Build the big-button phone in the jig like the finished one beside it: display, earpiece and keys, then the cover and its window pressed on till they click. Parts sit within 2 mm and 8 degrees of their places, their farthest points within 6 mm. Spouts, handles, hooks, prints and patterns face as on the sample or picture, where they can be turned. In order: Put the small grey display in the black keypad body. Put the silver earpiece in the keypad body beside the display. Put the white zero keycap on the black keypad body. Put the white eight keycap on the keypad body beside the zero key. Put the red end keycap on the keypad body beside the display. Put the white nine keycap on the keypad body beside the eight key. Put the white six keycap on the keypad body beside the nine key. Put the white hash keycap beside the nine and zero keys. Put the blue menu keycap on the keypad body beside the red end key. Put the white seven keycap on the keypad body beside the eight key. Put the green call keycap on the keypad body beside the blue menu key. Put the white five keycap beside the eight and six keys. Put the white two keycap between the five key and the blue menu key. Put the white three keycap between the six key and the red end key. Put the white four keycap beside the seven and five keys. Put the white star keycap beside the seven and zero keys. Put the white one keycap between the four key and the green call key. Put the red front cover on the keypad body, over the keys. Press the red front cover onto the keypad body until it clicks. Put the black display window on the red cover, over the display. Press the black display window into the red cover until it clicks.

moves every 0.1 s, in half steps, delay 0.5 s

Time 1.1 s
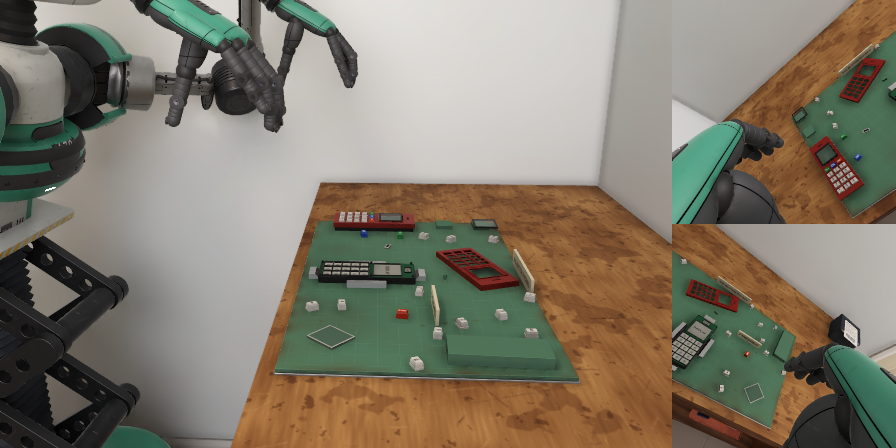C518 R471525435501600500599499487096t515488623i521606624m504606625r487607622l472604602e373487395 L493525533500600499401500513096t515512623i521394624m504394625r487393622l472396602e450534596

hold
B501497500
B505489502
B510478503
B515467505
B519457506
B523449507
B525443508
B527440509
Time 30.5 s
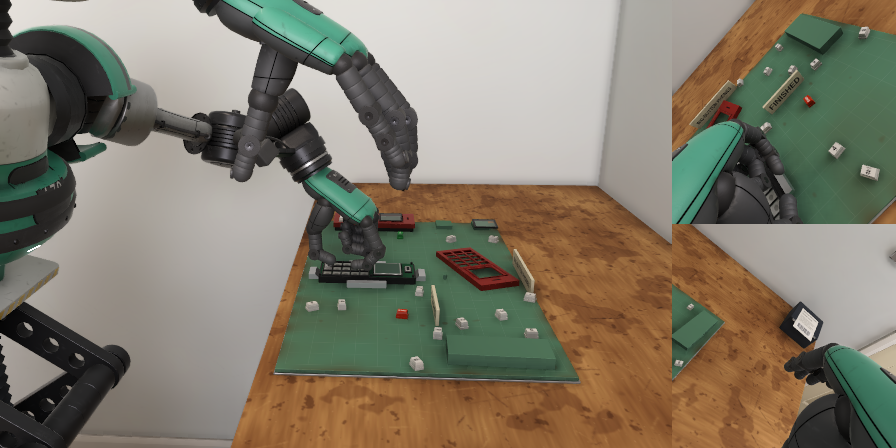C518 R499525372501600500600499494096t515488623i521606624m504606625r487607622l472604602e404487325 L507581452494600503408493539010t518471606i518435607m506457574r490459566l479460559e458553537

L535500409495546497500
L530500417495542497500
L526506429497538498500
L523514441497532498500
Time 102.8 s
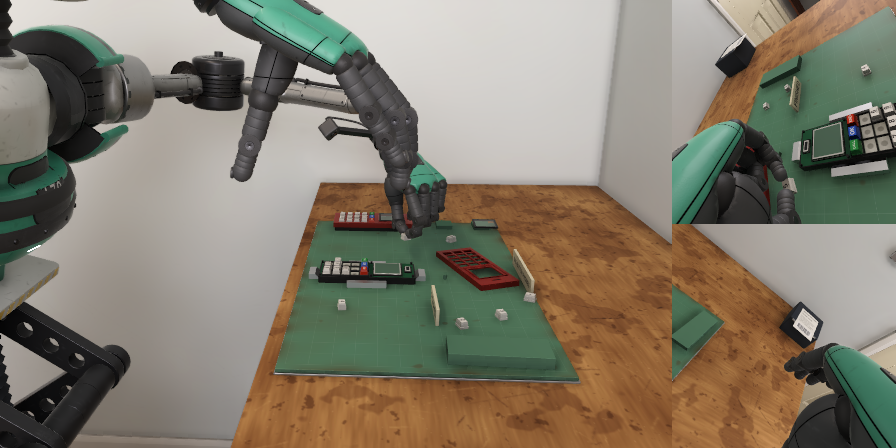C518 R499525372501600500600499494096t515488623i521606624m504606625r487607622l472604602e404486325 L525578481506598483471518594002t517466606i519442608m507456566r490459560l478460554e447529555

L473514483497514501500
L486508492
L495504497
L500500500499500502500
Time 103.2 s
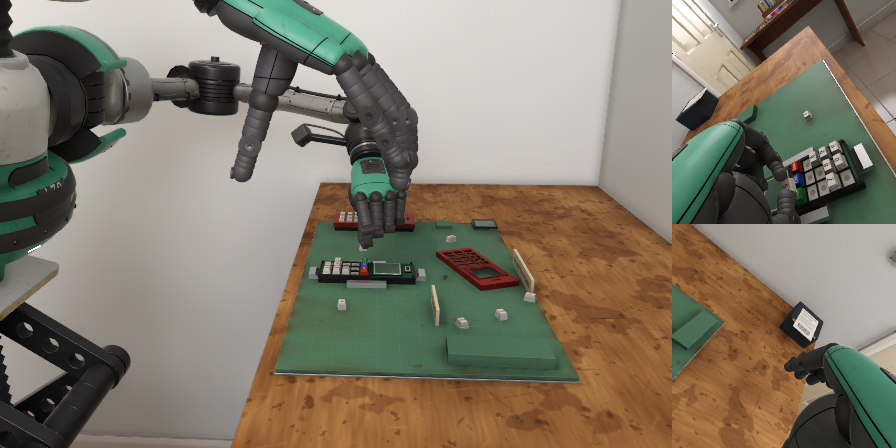C518 R499525372501600500600499494096t515488623i521606624m504606625r487607622l472604602e404487325 L510580471501597476497524597002t517466606i519442608m507456566r490459560l478460554e446531556

hold
hold
L500500500497496501500
L500504500496494502500
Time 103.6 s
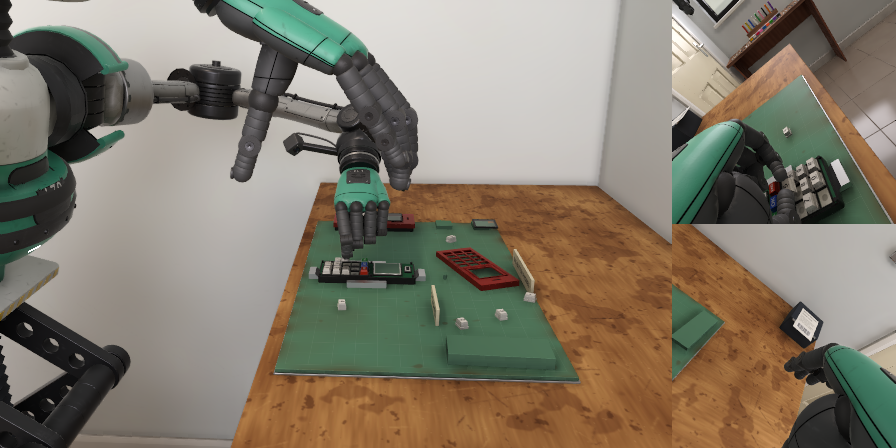C518 R499526372501600500600499494096t515488623i521606624m504606625r487607622l472604602e404487325 L507582470500597475501525597002t517466606i519442608m507456566r490459560l478460554e446533556

L502508501498494503500
L502508501
L500508500
L498508499
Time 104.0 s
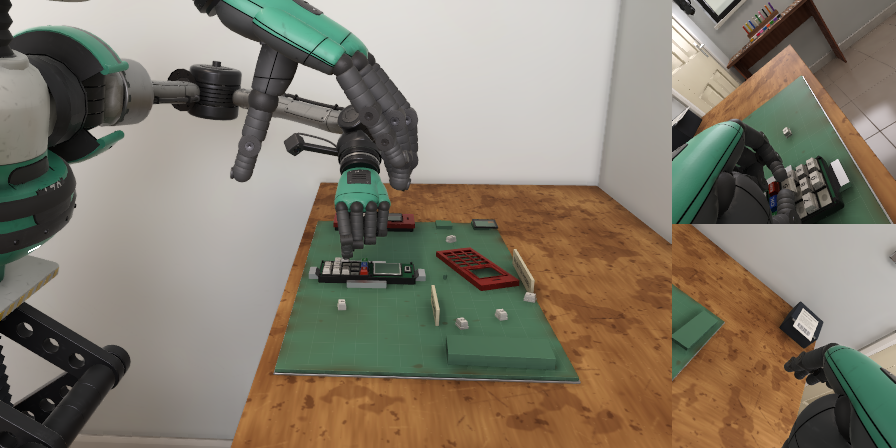C518 R499526372501600500600499494096t515488623i521606624m504606625r487607622l472604602e404487325 L507582469500597474499526597002t517466606i519442608m507456566r490459560l478460554e446533556

L500506500
L500504500
hold
Li500503498
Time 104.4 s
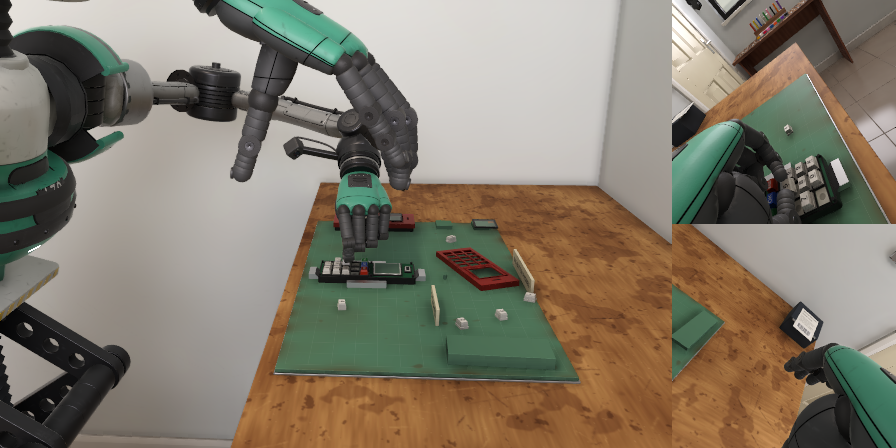C518 R499526372501600500600499494096t515488623i521606624m504606625r487607622l472604602e404487325 L507584469499596473497526596002t517466606i519442608m507456566r490459560l478460554e445534556

Lt500499500i500501500
Lt500501500i500499500
Lt500502500
Lt500503500i500497500
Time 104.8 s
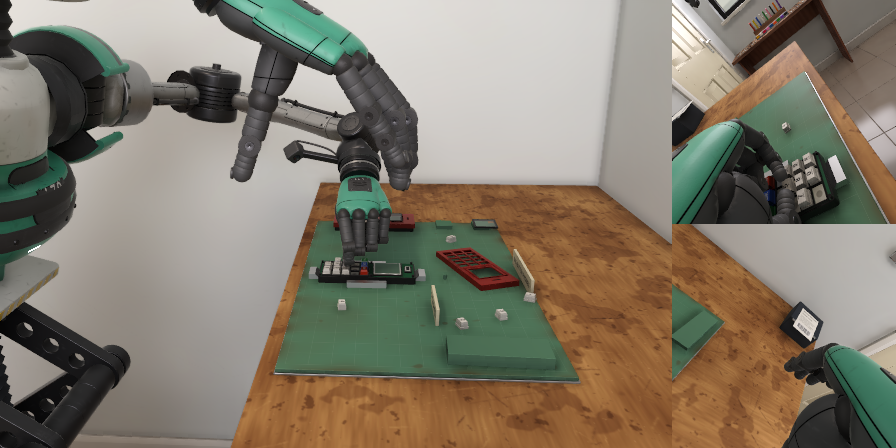C518 R499525372501600500600499494096t515488623i521606624m504606625r487607622l472604602e404487325 L508584469499596473497526596002t517466606i519442608m507456566r490459560l478460554e445534556

Li500496500m500500501r500500501l500500501
Lt500501500m500501504r500500502l501501502
Lm500501504l501501502
Lt500499500r500500502l500500502
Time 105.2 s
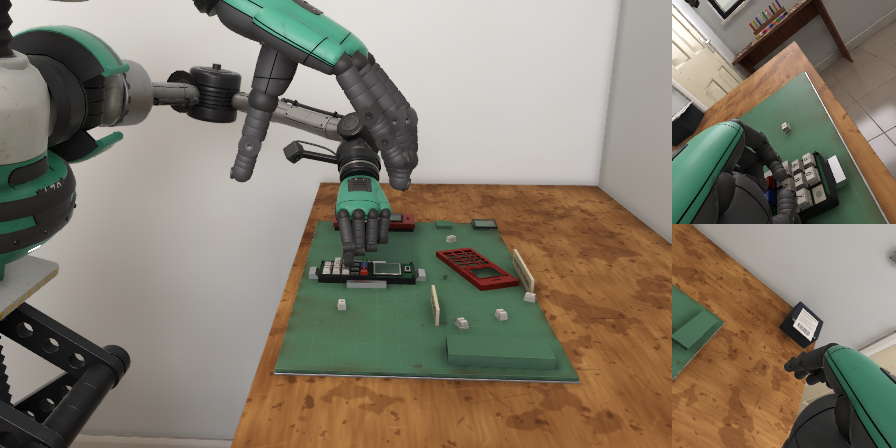C518 R499525372501600500600499494096t515488623i521606624m504606625r487607622l472604602e404487325 L507584469499596474497526596004t517468606i519442608m507456566r490459560l478460554e445534556

L500496500l500500502
L500494500r500501501l500500501
L500494500i499500500m500500502r500500502l501500501
Lm500500503r500500502l501500502
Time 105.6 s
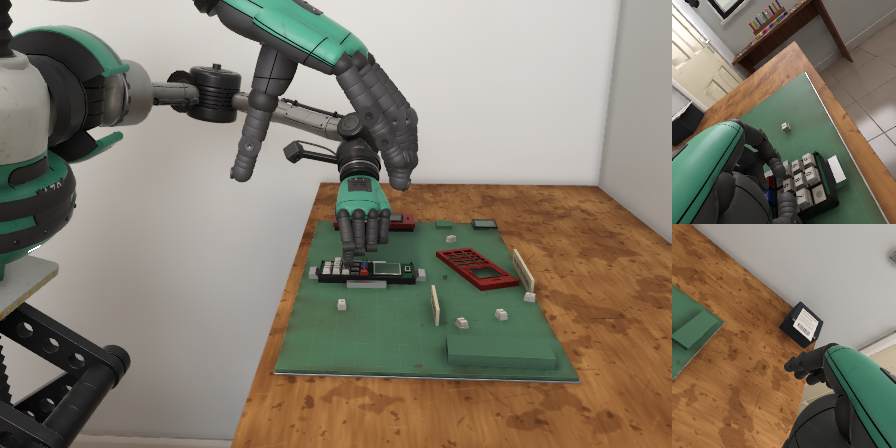C518 R499525372501600500600499494096t515488623i521606624m504606625r487607622l472604602e404487325 L507584469499596474497526596007t517469606i518438608m507457570r490459561l479460555e445534556

Lr500500502
hold
L500496500m500500501r500501501
L500486500
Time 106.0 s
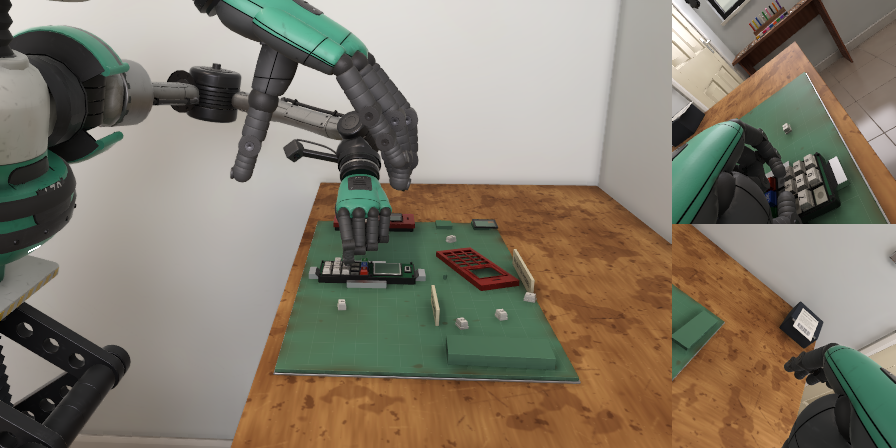C518 R499525372501600500600499494096t515488623i521606624m504606625r487607622l472604602e404487325 L508584469499596474497526596006t517468606i518438608m507457572r490459564l479460557e445534556

L499474502r500500501l500501501e499486502
L499468502
L500468500
L498480499
hold
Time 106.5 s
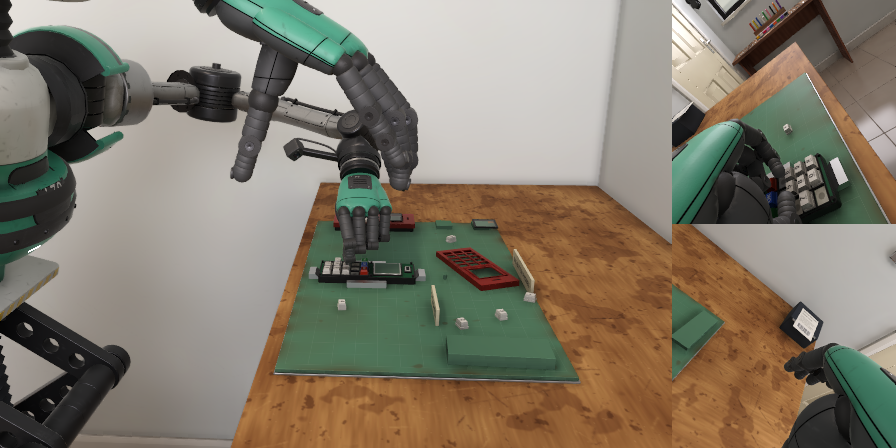C518 R499526372501600500600499494096t515488623i521606624m504606625r487607622l472604602e404487325 L508582469499596473497526596006t517468606i518438608m507457574r490460566l479460559e445533556

hold
L500500500
hold
Lt501503505i499496506
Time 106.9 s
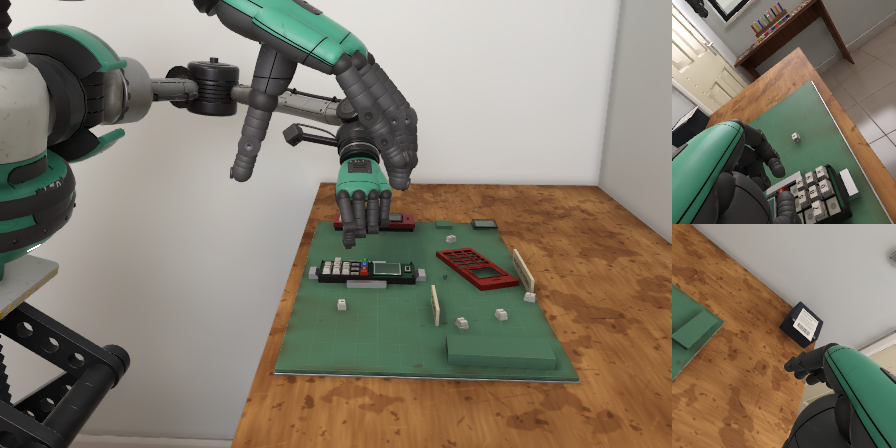C518 R499525372501600500600499494096t515488623i521606624m504606625r487607622l472604602e404486325 L507577469499596473497527596006t517468606i518438608m507457574r490460566l479461560e445531556

Lt500515514i497483515
Lt500528518i497467516
Lt499536511i499464507
Lt498527503i501477500
Lt498515499i501490498
Lt498507498
Lt499503499
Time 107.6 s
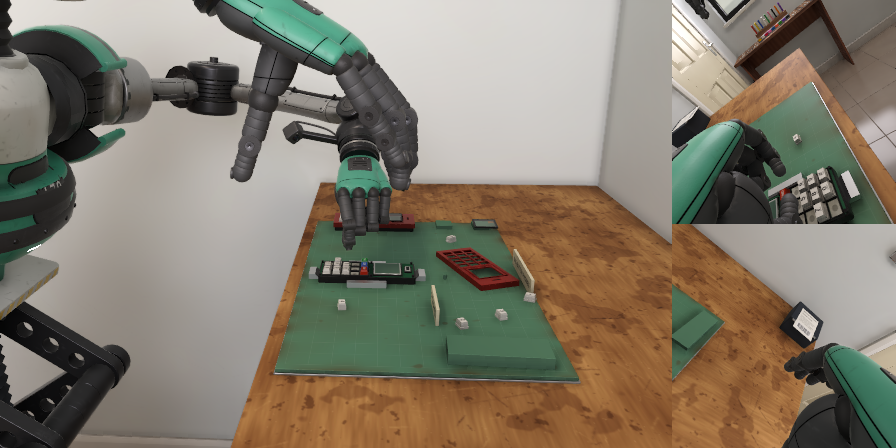C518 R499525372501600500600499494096t515488623i521606624m504606625r487607622l472604602e404486325 L507577469499596473497527596031t518483621i514418624m507457574r490460566l479461560e445531556

L501498498t500494501i500502501
L507492493501498498500t500487501i500507501
L513488482503496499500t500484501i500512501
L526486466507492500500t500488500i500513500
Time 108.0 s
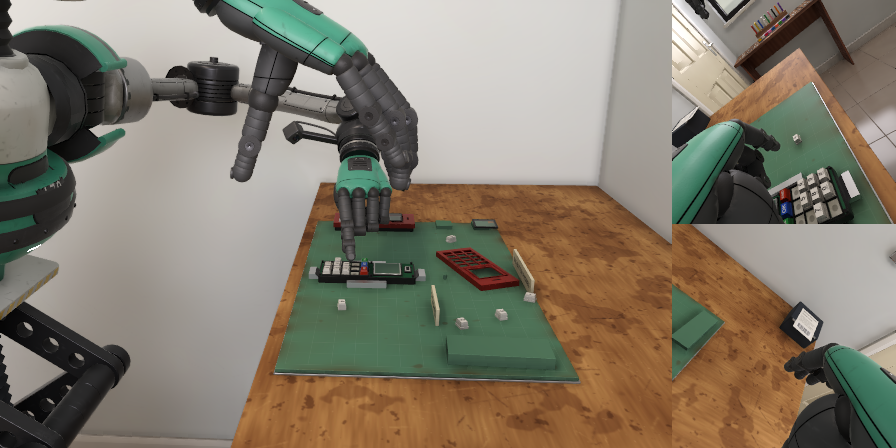C518 R499525372501600500600499494096t515488623i521606624m504606625r487607622l472604602e404486325 L507577469499596473497527596070t515510623i515395624m507457574r490460566l479461560e445531556

L538486451510490499500t500488500i500512500
L551490437512486500500t500486500i500512500
L560496427514484500500t500486500i500513500e564478436
L565498418514484500500t500489500i500512500e568472422
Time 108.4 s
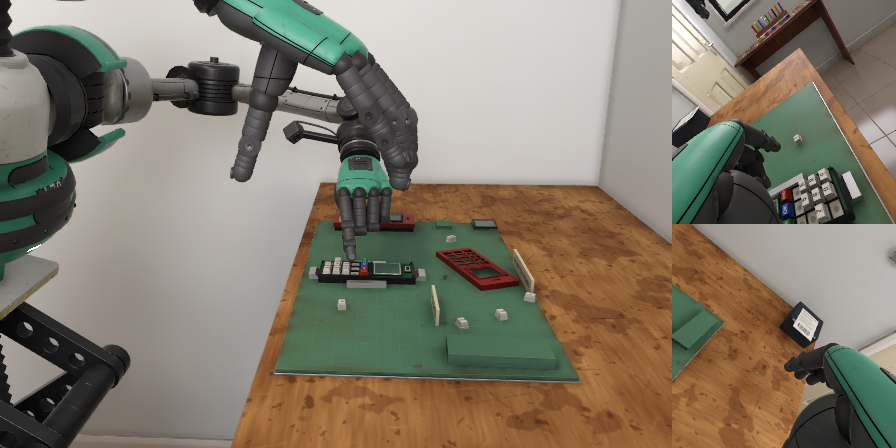C518 R499525372501600500600499494096t515488623i521606624m504606625r487607622l472604602e404486325 L508576468500597474496526596058t515502624i515401625m507457574r490460566l479461560e447531555

L567498415514484500500t500491500i500512500
L566498416514484500500t500492500i500512500
L563498421514484500500t500501500i500502500
L555506431513484498500t500496499i500506499m500500498r500500498l500499498
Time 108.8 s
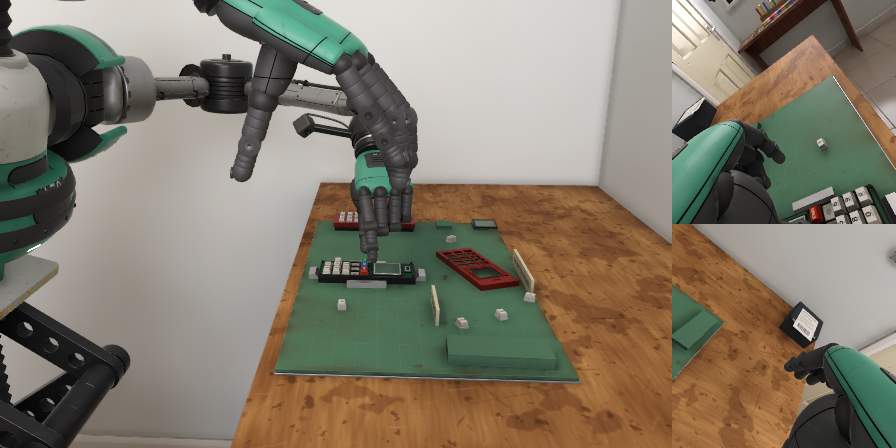C518 R499525372501600500600499494096t515488623i521606624m504606625r487607622l472604602e404486325 L519574456500598482487518598030t515483624i515420625m507457574r490460566l479461560e458528545

L545514443510486499500t500497500i500503500m499500500r500501500l500499500
L533522459507490500500t500497500i500503500r501500500
L523526474506494499500t500496499i500505499m500500498r500499498l501500498e510502457
L512526489t499500500i500501500m500500501r500500501l501500500e505502477
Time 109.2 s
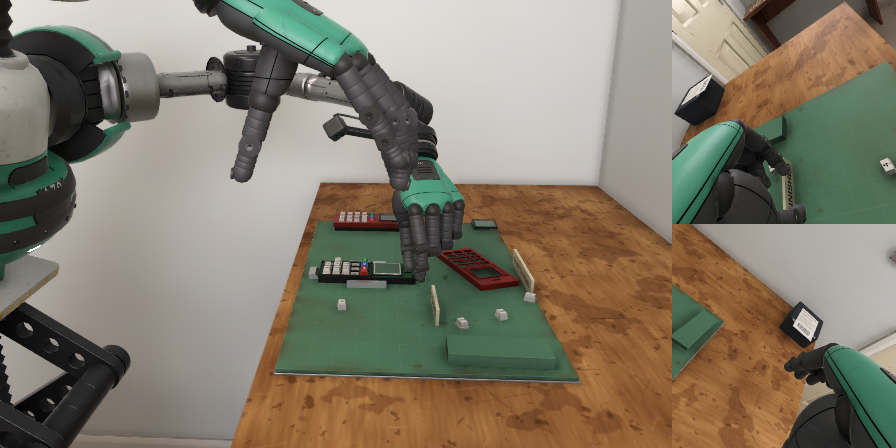C518 R499526372501600500600499494096t515488623i521606624m504606625r487607622l472604602e404487325 L531574441501600491477509597014t515474624i515433625m507457574r490460566l479461560e470524526

L504518498t500496499i500504499m500499500r499500500l500500499
L499510502t500500501i500498501m500500502r500500502l500500501
Lt500498500i500502500r500499500
Lt500501501i499498501m500500501r500500501
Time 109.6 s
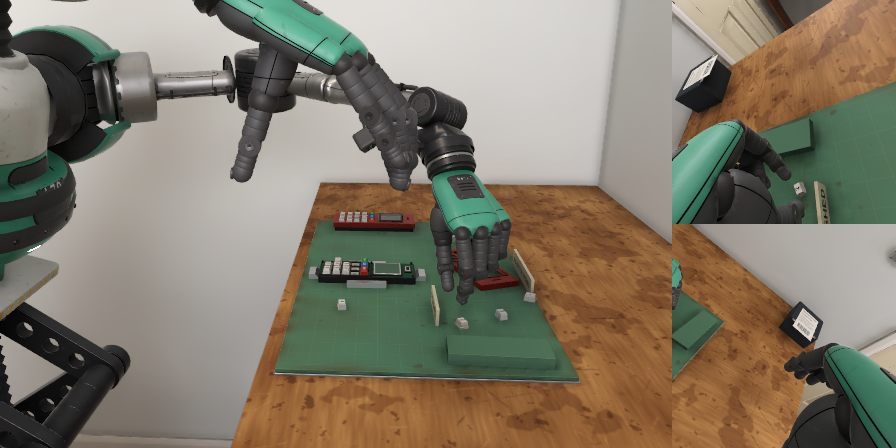C518 R499526371501600500600499494096t515488623i521606624m504606625r487607622l472604602e404487325 L540578430500600499469501595010t515471624i515436625m506457573r490460565l479461559e475524512

Lt500501500
L498500499
L501504498
L501510498
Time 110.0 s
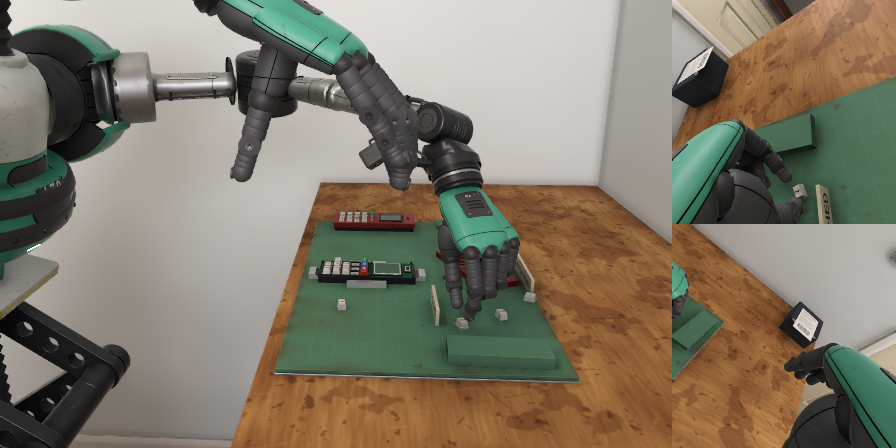C518 R499525372501600500600499494096t515488623i521606624m504606625r487607622l472604602e404486325 L541580430501600499469501595008t515470624i516437625m506457574r490460566l479461559e475525511

L501512498
L500512500500498500500
L500508500
L499504502
hold
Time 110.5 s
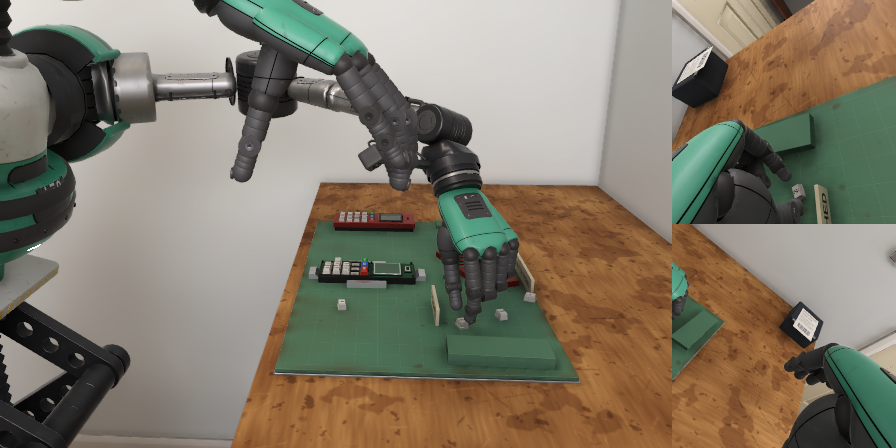C518 R499525372501600500600499494096t515488623i521606624m504606625r487607622l472604602e404486325 L541581430501600499469501595009t515470624i515436626m506457574r490460566l479461559e475525511

Lt500497500i500505499
L500500500t500495500i501507499
hold
Lt500496500i500504500
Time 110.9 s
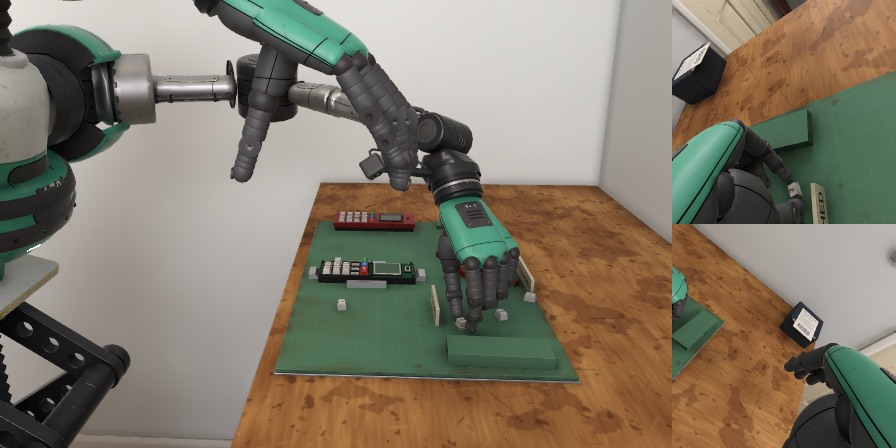C518 R499525372501600500600499494096t515488623i521606624m504606625r487607622l472604602e404486325 L541584430501600499468501595009t515471624i515436626m506457574r490460566l479461559e475526511

Lt500499500i500501500
Lt501496499i501504499m500500498r500500498l500500499
Lm500500497r500500497l500500497
Lt501494498i501505498m500500497r500500497
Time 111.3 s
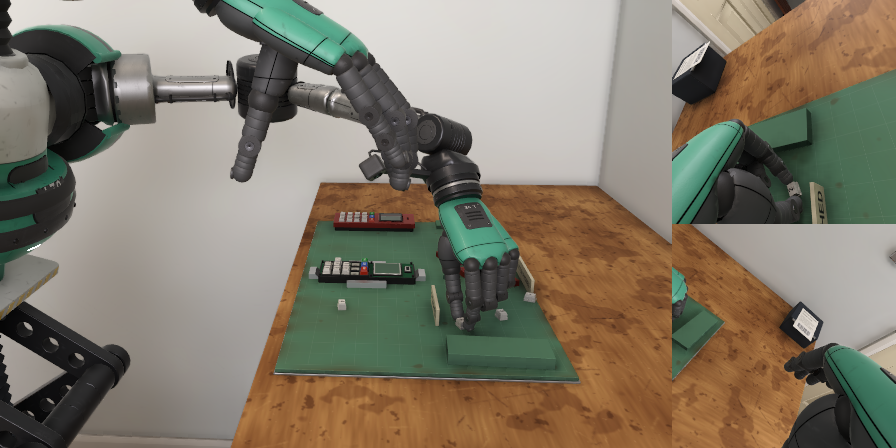C518 R499525372501600500600499494096t515488623i521606624m504606625r487607622l472604602e404486325 L541584430501600499468501595003t515467624i516441625m506457574r490460566l479461559e475526511

Lm500500497r500500497l501500498
Lt500495499m500500497r500500497l500499498
L498496499m500500497r500499498
L500488500
L499480502
L494470510499502502500
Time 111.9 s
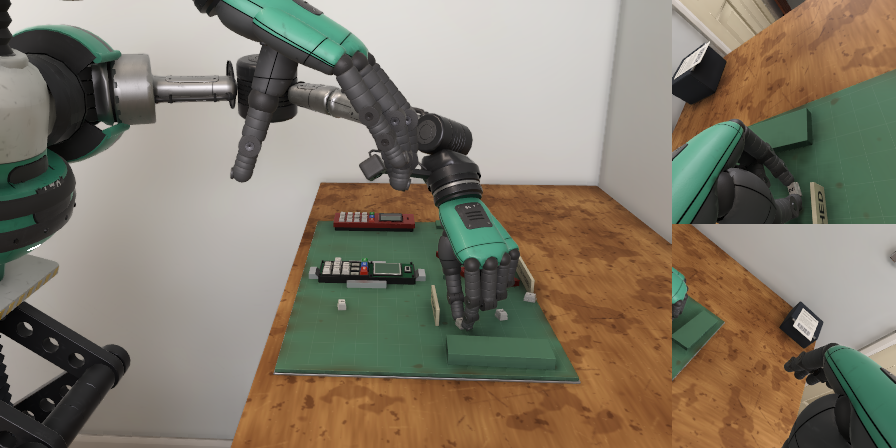C518 R499526372501600500600499494096t515488623i521606624m504606625r487607622l472604602e404486325 L541584430501600499468501595001t515466624i516442625m506456571r490460563l479461556e475526510

L486464519497506501500
L473466535496510500500m500500499r500499499l501500499
L462476549496512500500
L454486563494514499500e472496579
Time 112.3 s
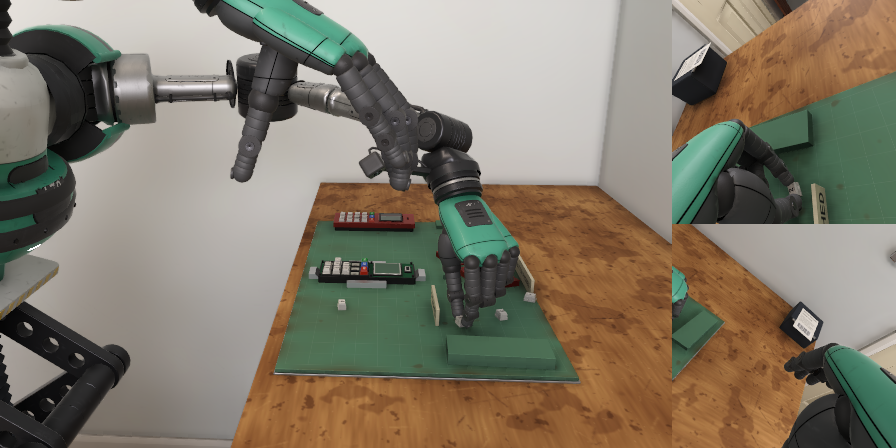C518 R499526372501600500600499494096t515488623i521606624m504606625r487607622l472604602e404486325 L541582430501600499468501595001t515466624i516442625m506456568r490459561l478459555e475525511

L445494574494516499500e461502589
L439498580493518500500e454510589
L437500583492520502500e450514584
L437500583492520502500e443514580
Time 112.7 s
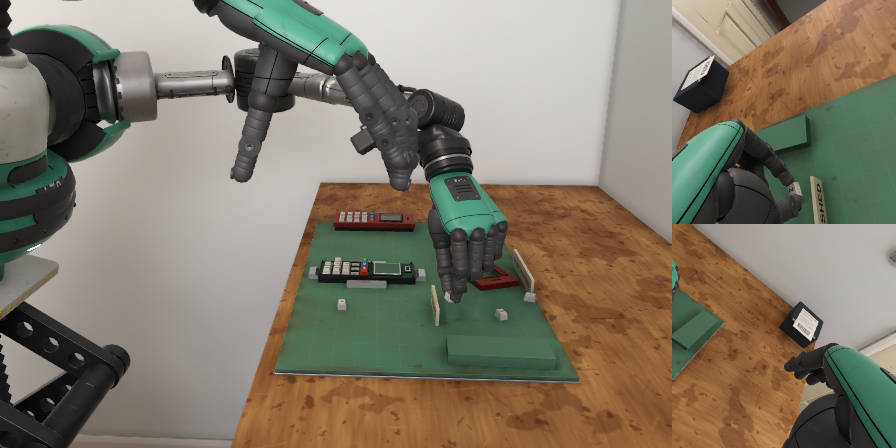C518 R499526371501600500600499494096t515488623i521606624m504606625r487607622l472604602e404486325 L536575436501600497474504596002t515466624i516442625m506456567r490459560l479459554e472524520

L440502578493518500500e445516569
L448504569493516500500e449512555
L455512557494516501500
L469514542496512502500
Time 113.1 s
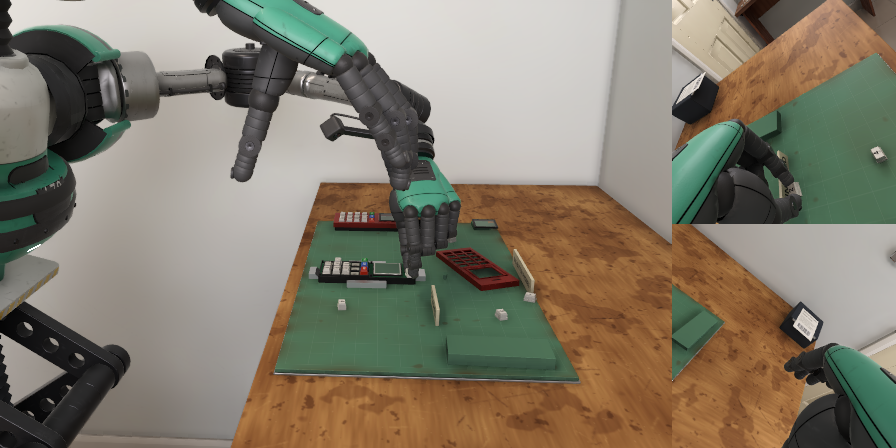C518 R499525372501600500600499494096t515488623i521606624m504606625r487607622l472604602e404487325 L524574452502600491486509599001t515466624i516442625m506456567r490458560l479459554e463525538

L479516527498508503500
L490510513
hold
hold
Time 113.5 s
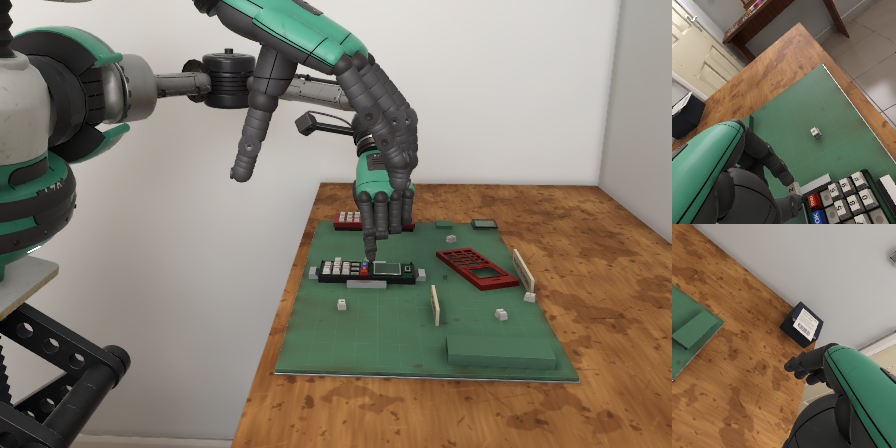C518 R499525372501600500600499494096t515488623i521606624m504606625r487607622l472604602e404487325 L513575466502599486498514599001t515466624i516442625m506456567r490458560l479459554e452527551

L501502503500498500500t501494498i500504499
L502506504500496500500
L501508503
L500510500
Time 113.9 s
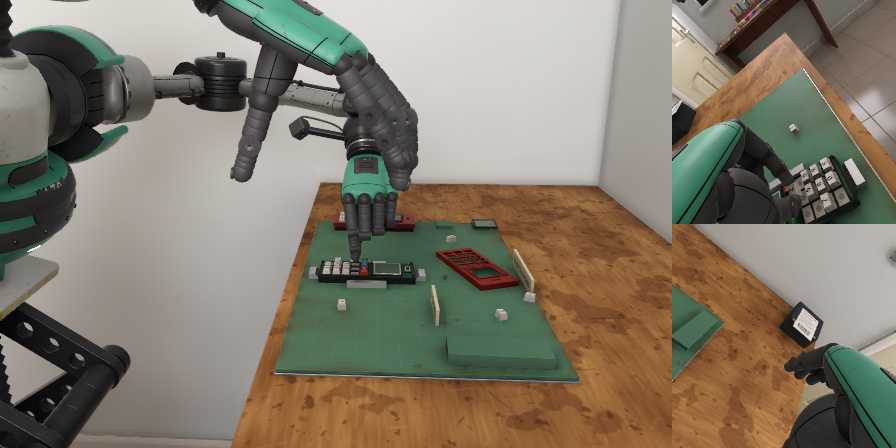C518 R499526372501600500600499494096t515488623i521606624m504606625r487607622l472604602e404487325 L510578469500599485501515599001t515466624i516442625m506456567r490458560l479459554e449529553

L500510500t501496499i501506499
L500508500
L500506500
hold
hold
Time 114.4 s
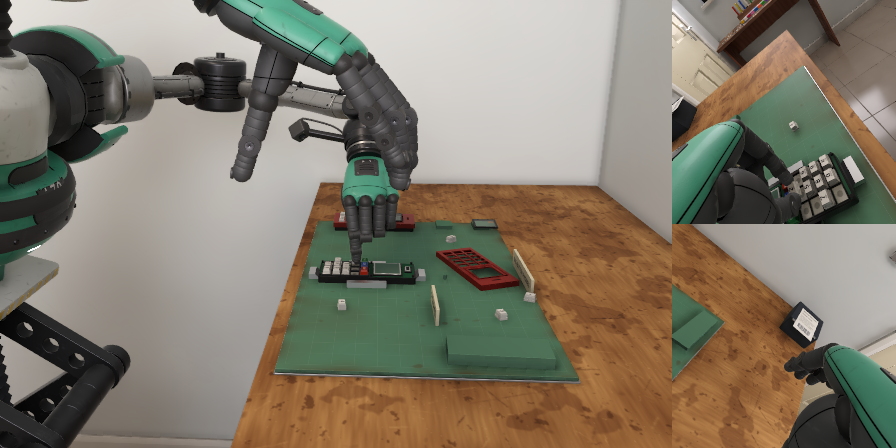C518 R499525372501600500600499494096t515488623i521606624m504606625r487607622l472604602e404487325 L510579470500599485499515599001t515465624i516442625m506456567r490458560l479459554e449529553

Lt500497499i500504498
Lt500499500i500501500
Lt500501500i500499500
L499502502t500502500i500499500
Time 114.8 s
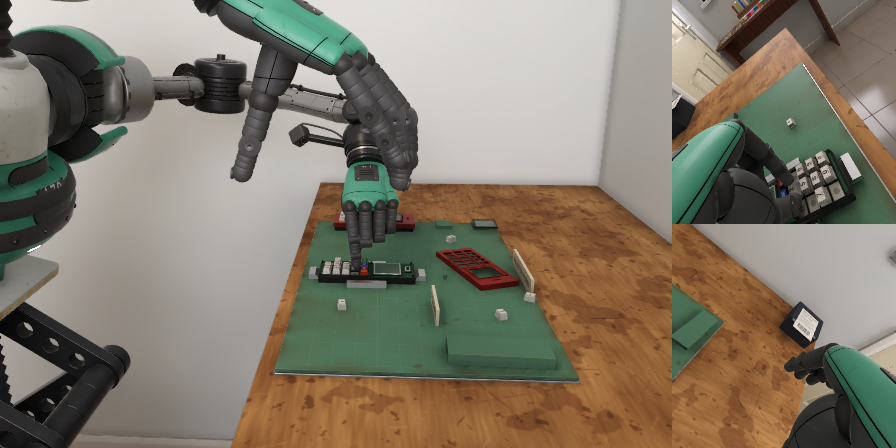C518 R499525372501600500600499494096t515488623i521606624m504606625r487607622l472604602e404487325 L510581470500599485499515599001t516465624i516442626m506456567r490458560l479459554e449530553

Lt500503500i500499500
Lt500504500i500498500
L500502500t500505501i500497500
Lt500505501
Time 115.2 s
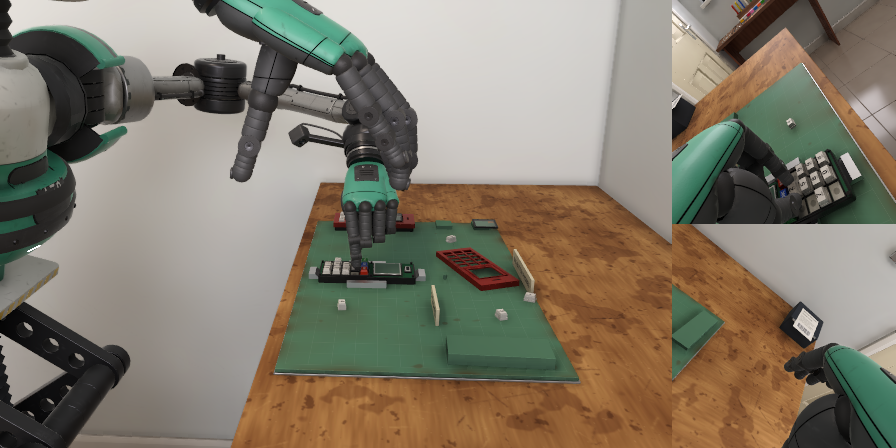C518 R499525372501600500600499494096t515488623i521606624m504606625r487607622l472604602e404487325 L510581470500599485499515599002t516465624i516441626m506456567r490458560l479459554e449530553

Lt500506501
Lt500506501
hold
L500496500
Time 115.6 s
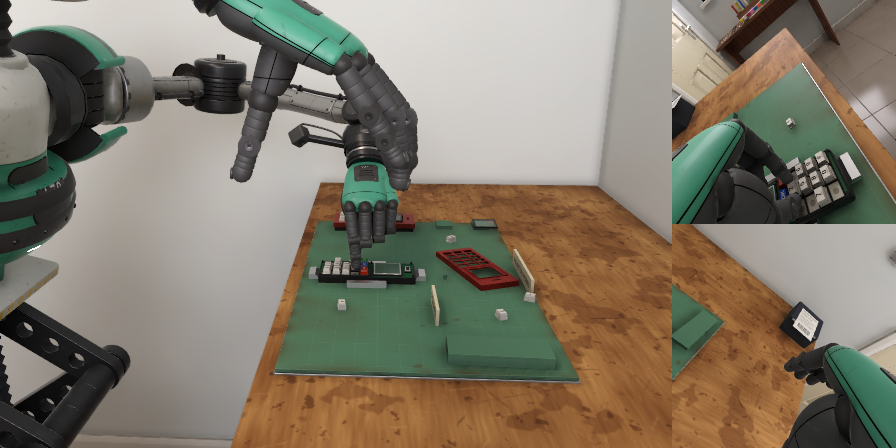C518 R499525371501600500600499494096t515488623i521606624m504606625r487607622l472604602e404487325 L510581470500599485499515599004t515466623i516438626m506456567r490458560l479459554e449530553

L500494500
hold
Lt500499500
Lt500497500m500500502r500500502l500500502
Lm500501504r500502503
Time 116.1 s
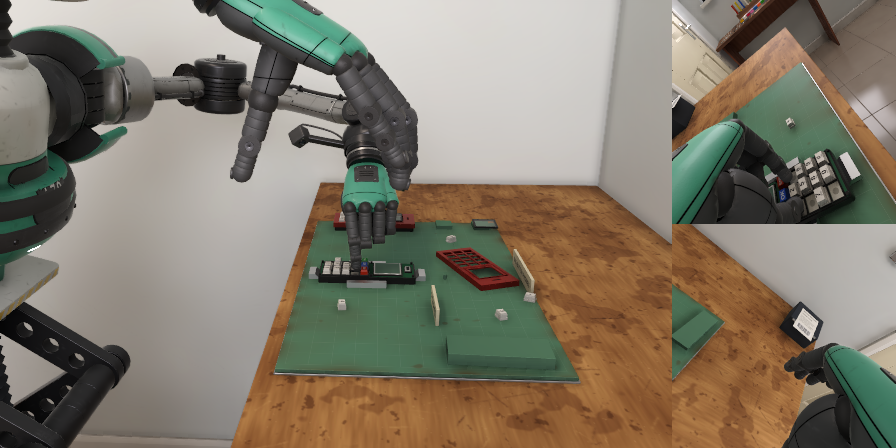C518 R499525372501600500600499494096t515488623i521606624m504606625r487607622l472604602e404487325 L510581470500599485499515599009t516471624i516437626m506456567r490458560l479459554e449530553

L500496500r500501505
L500488500m500501503r500501503l500500502
L500480500m500500502r500500502
L499484502t499500500i499500499m500500502r500500501l500500502
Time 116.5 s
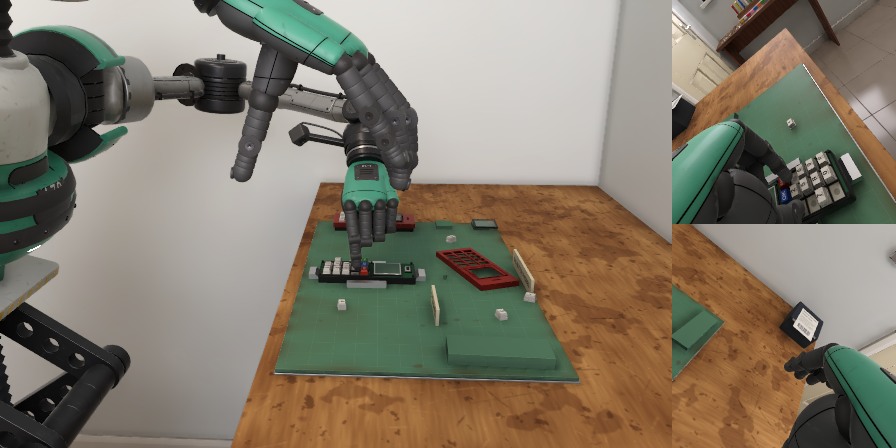C518 R499525372501600500600499494096t515488623i521606624m504606625r487607622l472604602e404487325 L510580470500599485499515599009t516470624i516437626m506456568r490459561l479459555e449530553

Lm500499502
Ll500501501
Lr500500501
Ll500501501
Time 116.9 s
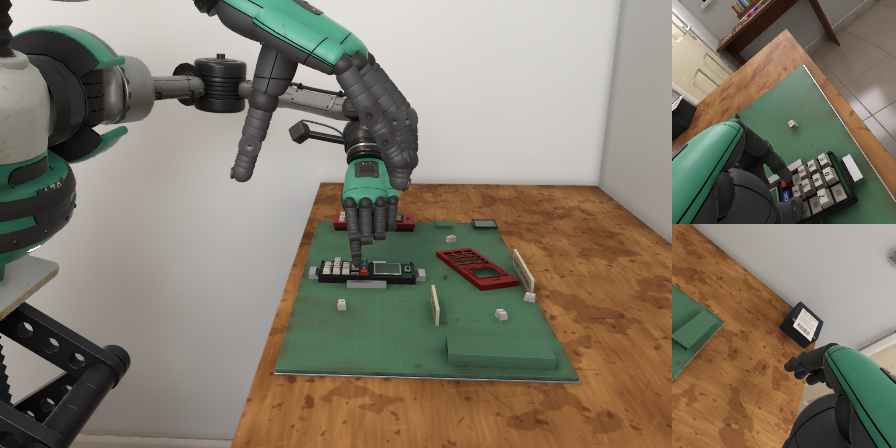C518 R499525372501600500600499494096t515488623i521606624m504606625r487607622l472604602e404487325 L510578470500599485499515599007t516469624i516437626m506457572r490460565l478460557e449529553

Lt500505501i499494502
Lt500517503i499480503
Lt500532501i499467500
Lt500535497i500467496
Lt500526496i501478496
hold
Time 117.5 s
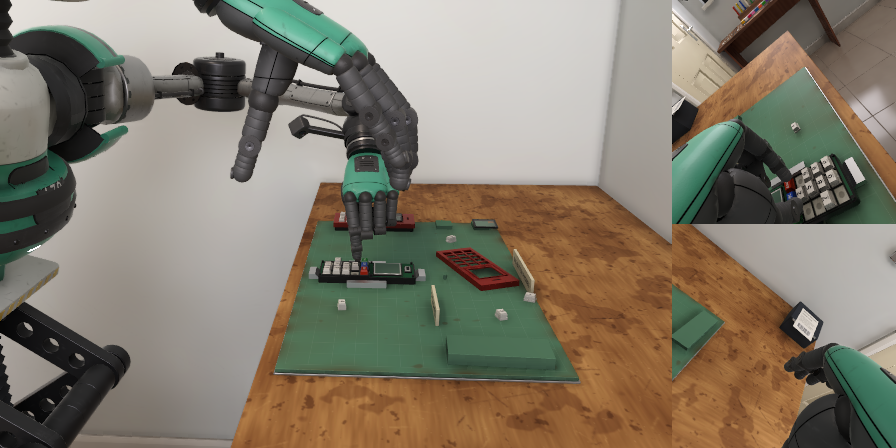C518 R499525372501600500600499494096t515488623i521606624m504606625r487607622l472604602e404487325 L510577470500599485499515599012t515472625i515433627m507457574r490460566l478461559e449529554

hold
hold
hold
hold
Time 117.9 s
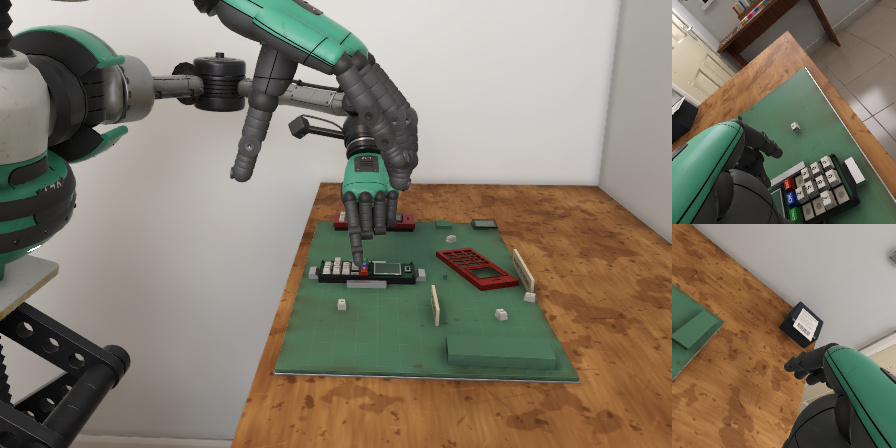C518 R499525372501600500600499494096t515488623i521606624m504606625r487607622l472604602e404487325 L510577470500599485499515599068t515510624i515396624m506457574r490460566l478461559e449529554

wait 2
L507496493500498500500t500490502i500511502
L517494485502496501500t500484502i500516501
L532492475503494499500t500486499i500515497
L543492465504492500500t500490495i500512490e538488465
L555494457506490499500t500491488i501512483
L562496449506488499500t501489484i501510487
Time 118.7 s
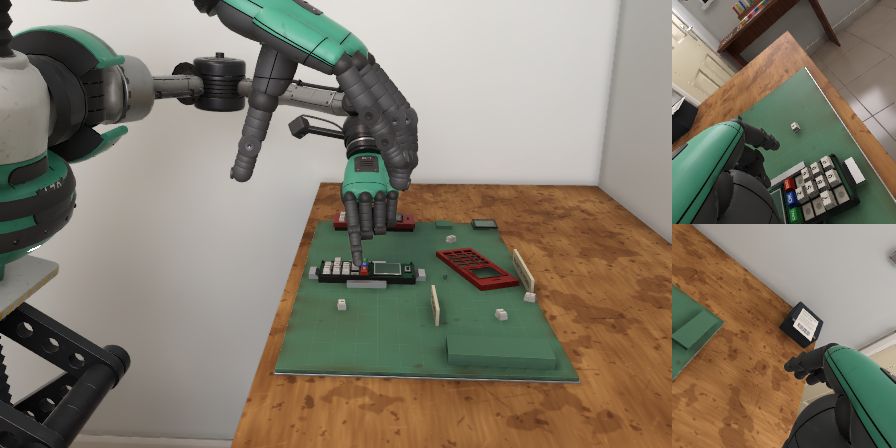C518 R499525372501600500600499494096t515488623i521606624m504606625r487607622l472604602e404487325 L511577469500599485498515599063t515507624i515401625m506457574r490460566l478461559e449529553

L570500445507488500500t501491487i501509493
L576500439507488500500t501489493i501510499
L579500438508486498500t501490498i501505500e551488414
L577500437507486497500t502489499i501505499e545488408
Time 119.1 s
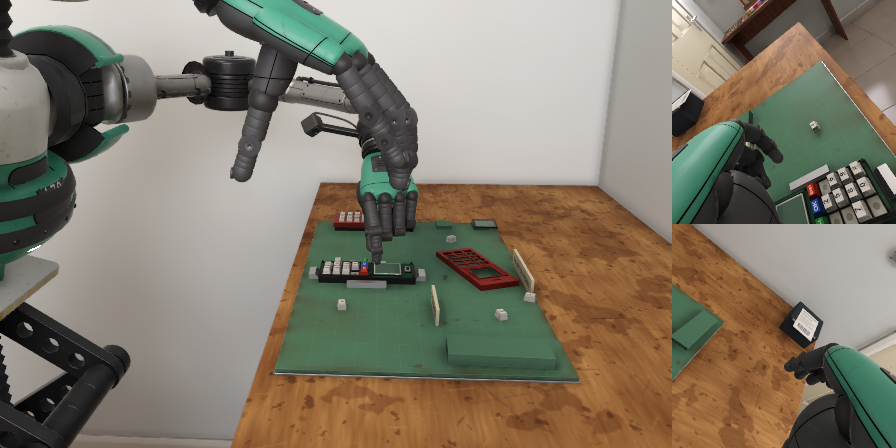C518 R499525372501600500600499494096t515488623i521606624m504606625r487607622l472604602e404487325 L521576462501599488492512599036t515490617i516421611m506457574r490460566l478461559e457527546

L574506442506486499500t500500499i500502499l501500500
L567516445506488499500i500503499m500500498r500500497l501500498
L559530454506490499500t499503500i500503500m500500501r499500500l501500500
L550536461506490499500t500497500m500500501l500500501
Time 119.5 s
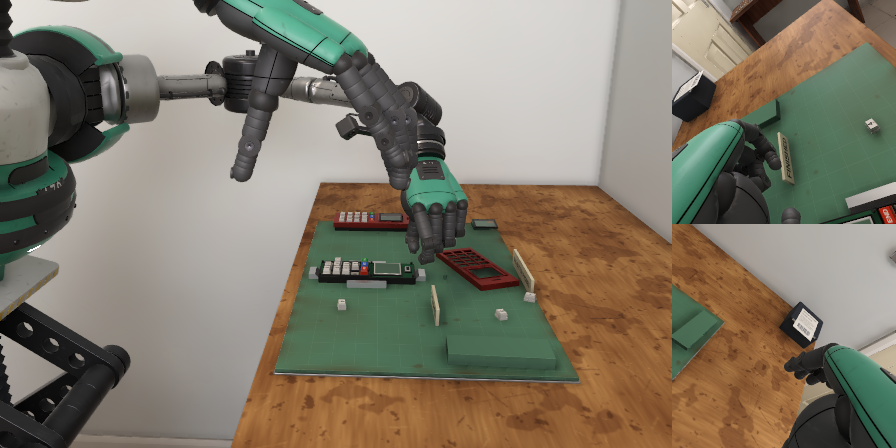C518 R499526372501600500600499494096t515488623i521606624m504606625r487607622l472604602e404487325 L534576451500600493485507599020t516478607i517431608m506457574r490460566l478461559e468526530

L537534471r500500501
L524524480503496499500t501496500
L512514491t501500500i500501500
L505504496t500499499i500503499m500500498r500499498l500500498
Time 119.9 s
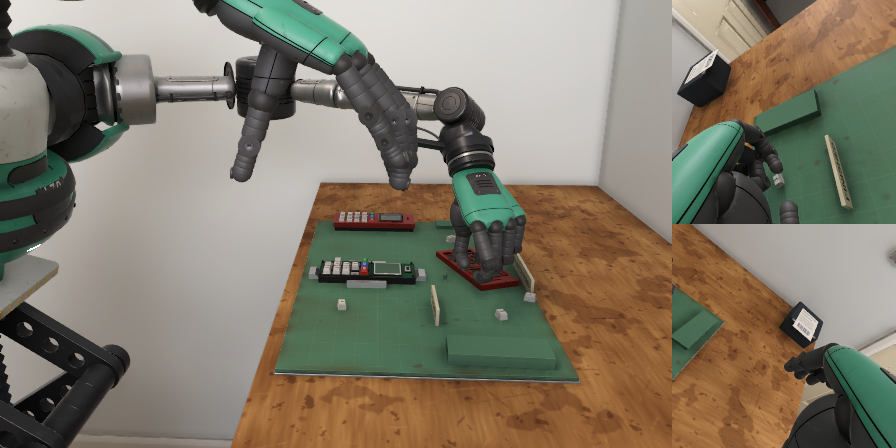C518 R499526372501600500600499494096t515488623i521606624m504606625r487607622l472604602e404486325 L548579440500600497476503597017t516477606i517434607m507457573r490460565l479461558e475527510

Lt500501500i500500501m499500500r500499500l501500500
Lt500497500i500502500m500500499r500500499l500500499
Lt500498501i500498501m500500501r500500501l500500501
L500504500498498499500i500499500
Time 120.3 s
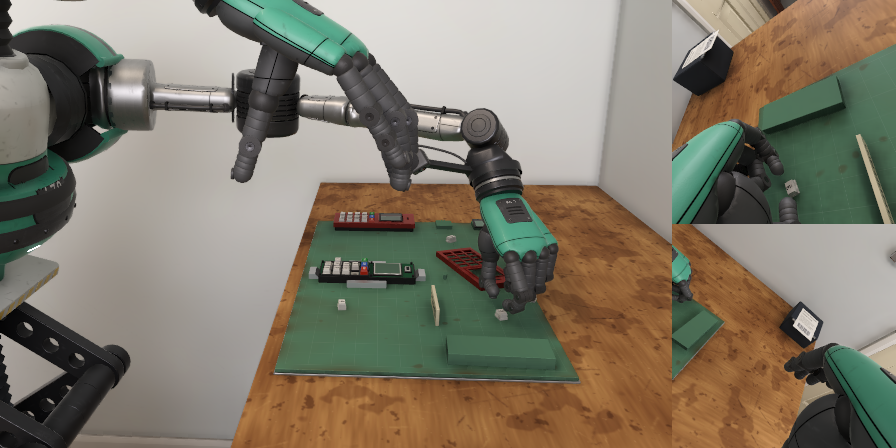C518 R499526371501600500600499494096t515488623i521606624m504606625r487607622l472604602e404486325 L554585436500600499473501596012t517473606i518435607m507457574r490460566l479461560e476530497

L500510500499498497500r500500501
L501512503
L500510500
L500508500
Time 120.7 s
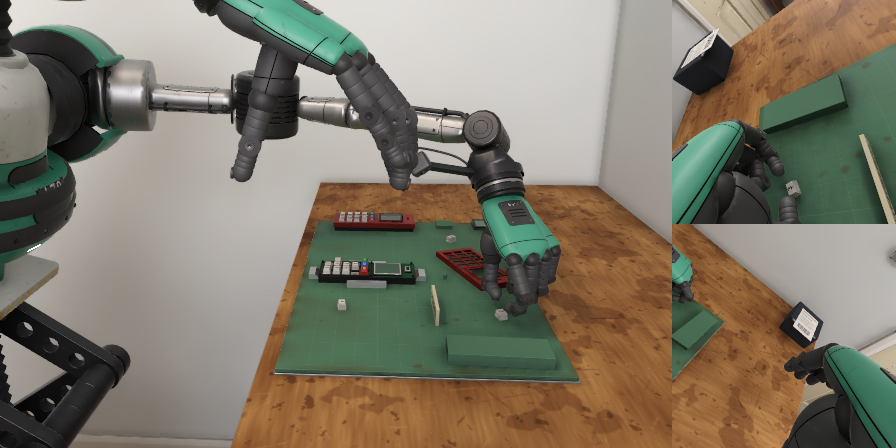C518 R499525372501600500600499494096t515488623i521606624m504606625r487607622l472604602e404486325 L554585436500600499473501596010t517472606i518436608m506457573r490460565l479461559e476531497

hold
L500502500
Lt500497500i500503500
Lt500495500i500505500
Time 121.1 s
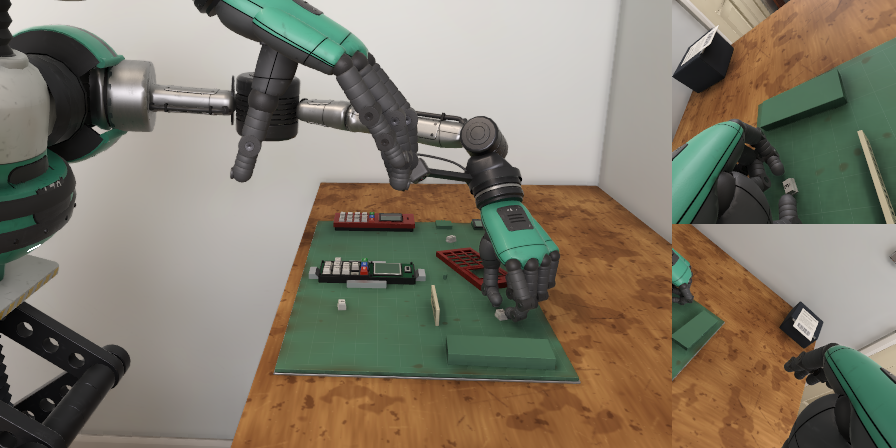C518 R499525372501600500600499494096t515488623i521606624m504606625r487607622l472604602e404486325 L555587436501600499472501596010t517471607i518435608m506457574r490460566l478461559e476532498

hold
Li501505500
Li501505500
Lt500498500i500505500
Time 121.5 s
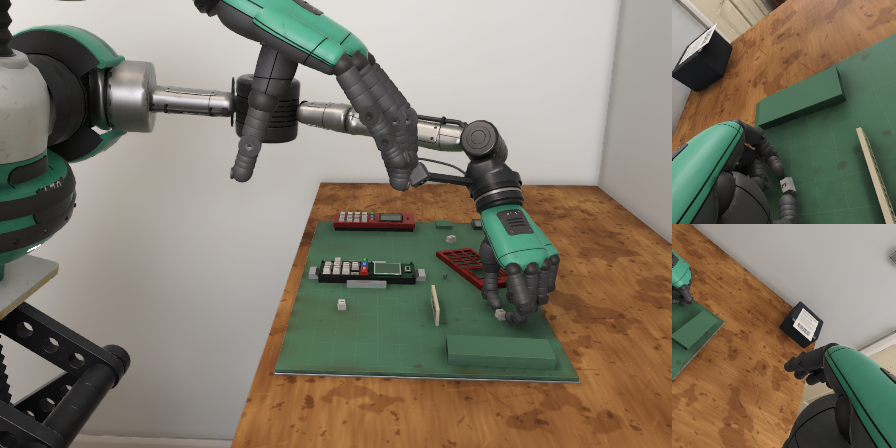C518 R499525372501600500600499494096t515488623i521606624m504606625r487607622l472604602e404486325 L555588436501600499472501596009t517471607i518436608m506457574r490460566l478461559e476532497

Lt501501499i500501499
Lt501499498i501502498m500500498r500500498l500500498
L500498500m500500497r500500497
L500490500t500497499i500503499m500500497l501500497
